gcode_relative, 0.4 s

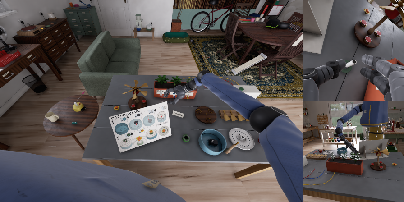R 804 292 931, -27 64 -72, 60 69 40, 32, tips 0 -28 176, 15 27 178, -15 27 178. Base. Camera 127 39 1713, 56 34 -75, 52 -86 0

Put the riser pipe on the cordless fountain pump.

G91 G1 X1.5 Y4.0 Z-8.5 A-0.1 B1.3 C-0.8 S33.5
M100 (index) 0.0 1.3 1.1
